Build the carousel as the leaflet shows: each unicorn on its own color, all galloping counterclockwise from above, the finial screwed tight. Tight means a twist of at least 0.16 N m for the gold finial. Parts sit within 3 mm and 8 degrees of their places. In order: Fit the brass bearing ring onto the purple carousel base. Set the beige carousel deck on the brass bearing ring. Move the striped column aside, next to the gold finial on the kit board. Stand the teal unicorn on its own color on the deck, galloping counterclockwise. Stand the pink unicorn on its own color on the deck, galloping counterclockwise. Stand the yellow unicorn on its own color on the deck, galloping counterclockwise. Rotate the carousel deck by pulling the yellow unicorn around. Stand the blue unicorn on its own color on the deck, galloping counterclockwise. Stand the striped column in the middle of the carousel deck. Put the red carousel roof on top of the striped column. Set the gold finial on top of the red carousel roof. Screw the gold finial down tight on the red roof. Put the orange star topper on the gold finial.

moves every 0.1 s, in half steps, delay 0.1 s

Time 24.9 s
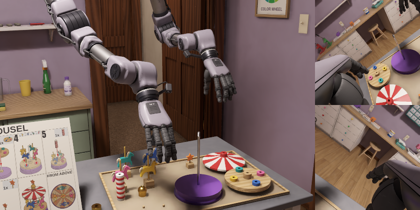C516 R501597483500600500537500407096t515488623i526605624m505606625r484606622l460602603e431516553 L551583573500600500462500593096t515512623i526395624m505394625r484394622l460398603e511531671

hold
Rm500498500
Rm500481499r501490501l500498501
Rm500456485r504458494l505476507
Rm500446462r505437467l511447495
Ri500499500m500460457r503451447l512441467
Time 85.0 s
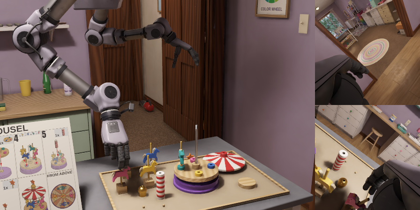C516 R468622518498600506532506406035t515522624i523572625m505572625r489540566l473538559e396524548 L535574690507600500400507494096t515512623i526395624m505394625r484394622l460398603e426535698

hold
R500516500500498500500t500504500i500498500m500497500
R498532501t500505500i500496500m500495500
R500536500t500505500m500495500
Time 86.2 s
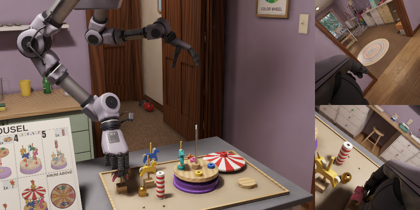C516 R467631518498600506533506406011t515533624i522561625m505558626r489540566l473538559e400528546 L535574690507600500400507494096t515512623i526395624m505394625r484394622l460398603e426535698

Rt500499500i500496500m500500499
Ri500495500
Rt501510497i500497499m500494498
Rt502520494i500495498m500490497r500500497l500500498
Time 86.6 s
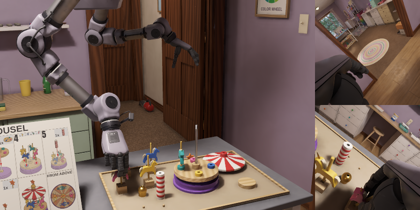C516 R468631518498600506533506406010t515532625i521557626m505557625r489540566l473538559e400528546 L535574690507600500400507494096t515512623i526395624m505394625r484394622l460398603e426535698

Rt503526490i499492496m500488495
Rt502523491i499490496m500488494r500500497l500500497
Rm500487493r500500497
R500498500i499489496l500500498
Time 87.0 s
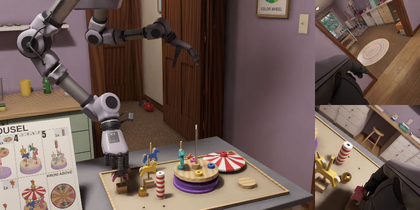C516 R467631518498600506533506406006t515536624i521558625m505556626r489540562l473538556e400528546 L535574690507600500400507494096t515512623i526395624m505394625r484394622l460398603e426535698

R500486500r500500497l500500498
R500472500
R501460502500496500500r500501497l500501498
R503454503500492500500
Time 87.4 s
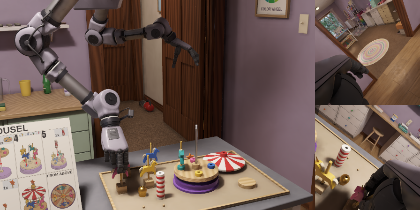C516 R467627518498600506534506406006t515535624i521558625m505556625r489540559l473538554e398526547 L535574690507600500400507494096t515512623i526395624m505394625r484394622l460398603e426535698

R509458505501482502500
R514468507501472502500r500501499l500501498
R520474511501466502500
R523474512501464502500
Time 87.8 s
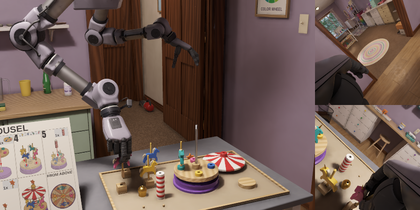C516 R470619519496600506548507412006t515535624i521558625m505556625r488542557l473539552e394522548 L535574690507600500400507494096t515512623i526395624m505394625r484394622l460398603e426535699

R524474514502462504500r500501499l500501499
R523476512502464504500
R525476513499464503500
R525474513499462503500
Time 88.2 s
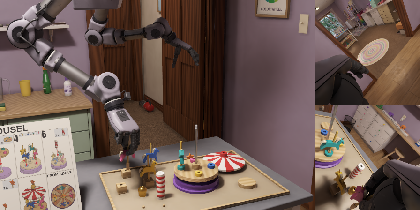C516 R475613522492600504569509429006t515535624i521558625m505556625r488543556l472540551e393520547 L535574690507600500400507494096t515512623i526395624m505394625r484394622l460398603e426535698

R526474515501462502500
R525476513501462502500
R526478515499462503500
R526478515499464503500
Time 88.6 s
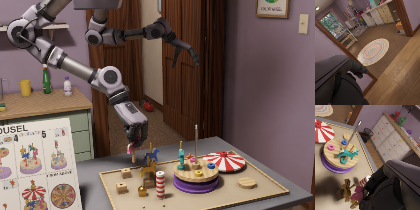C516 R480608525489599501587510451006t515536624i521558625m505556625r488543556l472540551e393520547 L535574690507600500400507494096t515512623i526395624m505394625r484394622l460398603e426535698

R526478515499464503500
R525478513499462503500
R528478514499462503500
R528480514499464503500
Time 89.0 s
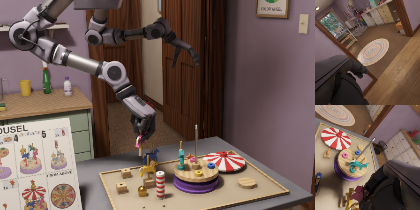C516 R486603528487599497597512477006t515536624i521558625m505556625r488543556l472540551e394522547 L535574690507600500400507494096t515512623i526395624m505394625r484394622l460398603e426535698

R529482516499464503500
R529482516499462503500
R529484516499462503500
R531486515498464501500
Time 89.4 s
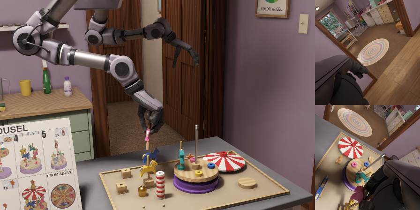C516 R492599531487599492599513504006t515536624i521558625m505556625r488543556l472540551e397525545 L535574690507600500400507494096t515512623i526395624m505394625r484394622l460398603e426535698

R531488515496464502500
R532488514496462502500t501522492m500486493
R533490516499462503500
R532492514499464503500
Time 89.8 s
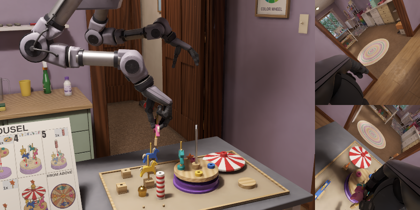C516 R499597534489598486594515531006t515535624i521558625m505556626r488543556l472540551e403531543 L535574690507600500400507494096t515512623i526395624m505394625r484394622l460398603e426535698

R532496514498464501500
R533498516498462501500
R533500516498462501500
R535502515497462499500
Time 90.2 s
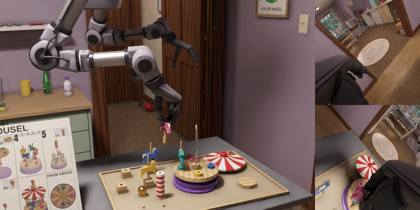C516 R506596537493598482582516555006t515535624i521558625m505556626r488543556l472540551e411537540 L535574690507600500400507494096t515512623i526395624m505394625r484394622l460398603e426535698

R532504514497464499500
R530508513498464501500
R530510513498464501500
R532512514497464499500
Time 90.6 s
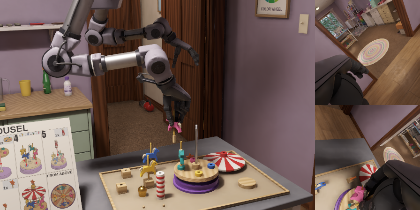C516 R513597540498598479563517575006t515535624i521558625m505556626r488543556l472540551e420543539 L535574690507600500400507494096t515512623i526395624m505394625r484394622l460398603e426535698

R531512515497464499500
R528514514498462501500
R527518512497462499500
R527520512497464499500
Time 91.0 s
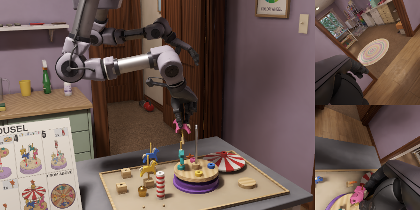C516 R520600543505597477540519590006t515535624i521558625m505556626r488543556l472540551e430547539 L535574690507600500400507494096t515512623i526395624m505394625r484394622l460398603e426535698

R524524514497464499500
R523526512497464499500
R517528510497462499500
R514528507497464499500
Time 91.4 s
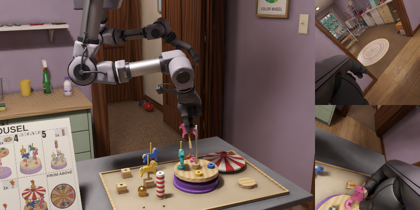C516 R525605545513597478515521597006t515535624i521558625m505556626r488543556l472540551e439550541 L535574690507600500400507494096t515512623i526395624m505394625r484394622l460398603e426535698

R509530505498466496500
R505530502499470498500
R503526501499478498500
R500522500499488498500
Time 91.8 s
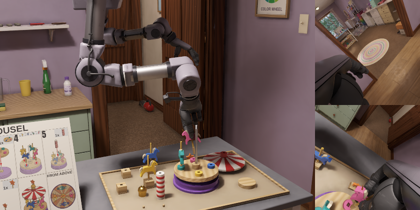C516 R527612546519596480491522597006t515535624i521558625m505556626r488543556l472540551e445552542 L535574690507600500400507494096t515512623i526395624m505394625r484394622l460398603e426535698

R498514501500494500500t502522492i499490496m500485492
R500504500
hold
hold
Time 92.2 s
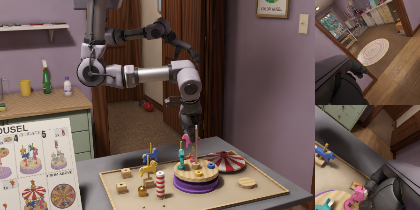C516 R527614547520596481487522597006t515535624i521558625m505556625r488543556l472540551e446552542 L535574690507600500400507494096t515512623i526395624m505394625r484394622l460398603e426535698

hold
R498504501497500499500
R496510502495500498500
R495510502495500498500
R495506504497500497500
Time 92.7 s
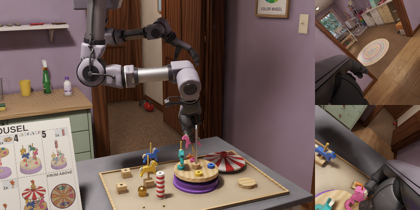C516 R527615547521596479487524596006t515535624i521558625m505556625r488543556l472540551e446552543 L535574690507600500400507494096t515512623i526395624m505394625r484394622l460398603e426535698

R495504504
R493504505
R497504503502500504500
R504502498509500509500
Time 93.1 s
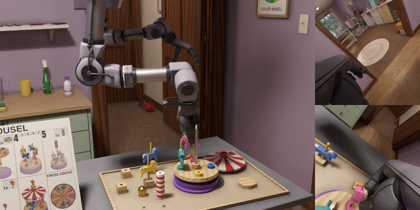C516 R526616547522595478488525596006t515535624i521558625m505556625r488543556l472540551e444551546 L535574690507600500400507494096t515512623i526395624m505394625r484394622l460398603e426535698

R511498491512500512500
R512498488513500514500
R511500491513500514500
R511502491513500514500
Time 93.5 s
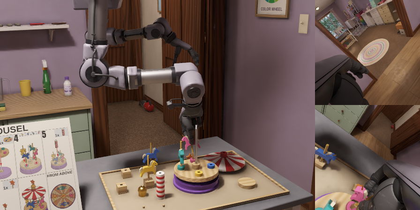C516 R527616546514598485486517597006t515535624i521558625m505555625r488543556l472540551e449552539 L535574690507600500400507494096t515512623i526395624m505394625r484394622l460398603e426535698

R510502489512500512500
R509504491509500511500
R508506492509500509500
R505508496
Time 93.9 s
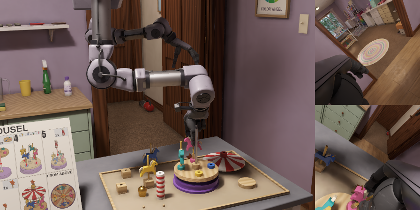C516 R529617545505600493485508598006t515535624i521557625m505555625r488543556l472540551e456552533 L535574690507600500400507494096t515512623i526395624m505394625r484394622l460398603e426535698

R501510497
R498512501
R500510500
R500510500
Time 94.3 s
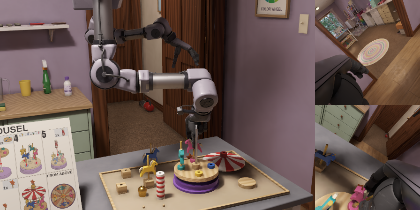C516 R529619544503600495484505599006t515535625i521557625m505555625r488543556l472540551e458552531 L535574690507600500400507494096t515512623i526395624m505394625r484394622l460398603e426535698

R500508500
R500504500
hold
hold
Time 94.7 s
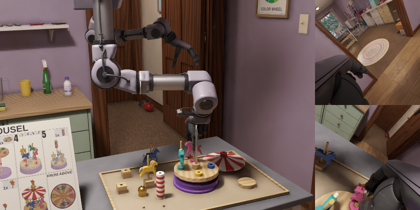C516 R529621544503600495484505599006t515535625i521557625m505555625r488543556l472540551e458552532 L535574690507600500400507494096t515512623i526395624m505394625r484394622l460398603e426535698

Rt501513496i500495498m500491495
R499500503t500502499i500499499m500498499
Rt500499500i500501500m500501500
hold
Ri500501500m500501500
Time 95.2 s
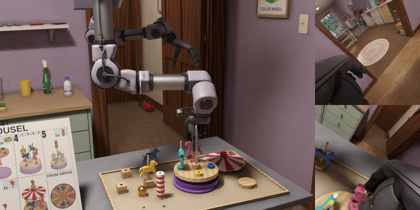C516 R529621545503600495484505599009t515533625i521558625m505556626r488543556l472540551e458552532 L535574690507600500400507494096t515512623i526395624m505394625r484394622l460398603e426535698

Rt500499500i500501500m500501500
Rt500496500i500504500m500504500
Rt500492499i501507500m500509499r500498504l500499503
Rt500492499i501510500m500511499r500499505l501498505
Rt500495500i501507501m500508500r500499505l501498506
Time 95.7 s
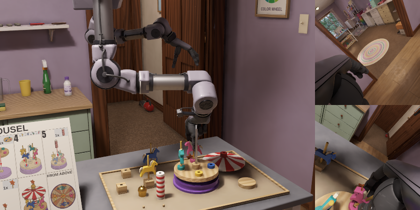C516 R529621545503600495484505599018t515529625i522563625m505562625r488542557l472540551e458552532 L535574690507600500400507494096t515512623i526395624m505394625r484394622l460398603e426535698

Ri500503500r500499506l500499505
R501498502t500498500i500501500m500502500
R502492504t500498500i500502500m500503500r500499503l500500502
R500482504m500502500r500500502
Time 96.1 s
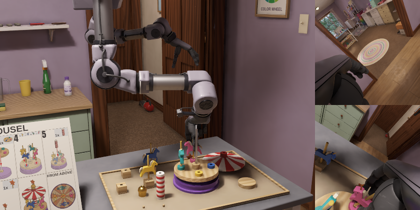C516 R529621545503600495484505599031t515524624i522569625m505570625r489540564l473538558e458552532 L535574690507600500400507494096t515512623i526395624m505394625r484394622l460398603e426535698

R499472503r500500501
R494460501
R487446499500498500500
R466446493501496502500
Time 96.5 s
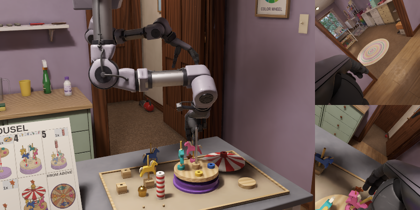C516 R529615545503600495484506599034t515522624i523571625m505572625r489540566l473538559e457552532 L535574690507600500400507494096t515512623i526395624m505394625r484394622l460398603e426535698

R433460482499492503500
R410482465499488503500
R405504452501488502500
R410520444501488502500
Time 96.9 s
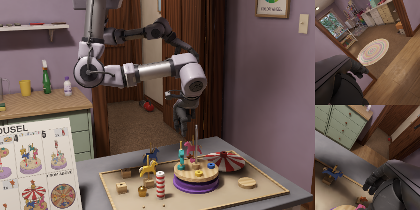C516 R516606542503600494479506598034t515522624i523571625m505572625r489540566l473538559e444549524 L535574690507600500400507494096t515512623i526395624m505394625r484394622l460398603e426535699

R412532440499488503500
R420540448501490502500
R429546457500490500500
R443548470498492501500
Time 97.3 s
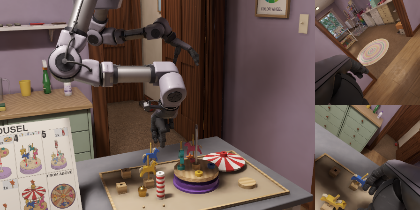C516 R498612530502600495471506595034t515522624i523571625m505572625r489540566l473538559e431540508 L535574690507600499400507494096t515512623i526395624m505394625r484394622l460398603e426535699

R468546488
R488534497500498500500
R496516500
hold
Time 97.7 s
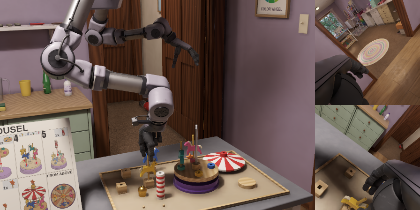C516 R490621526502600494467506594034t515522624i523571625m505572625r489540566l473538559e428538509 L535574690507600500400507494096t515512623i526395624m505394625r484394622l460398603e426535699

R500500500
hold
R500508500t500504500i500496500m500497500
R500524500t500505500i499495500m500495500
